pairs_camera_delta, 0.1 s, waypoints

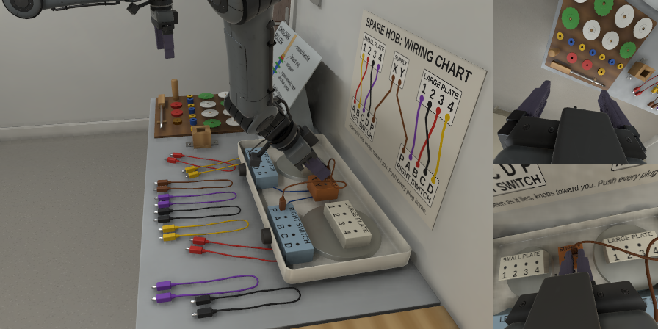R 170 15 907, 66 55 51, 20 52 -83, 11. L -257 -362 1258, -1 84 54, 40 50 -77, 94. Base. Camera 589, 1 -84 -54

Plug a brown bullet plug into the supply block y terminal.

R: position x=+0 y=+9 z=+5 grip=-11 | L: position x=+0 y=+0 z=+0 | base forward=+0 left=+0 turn_left=+0.0
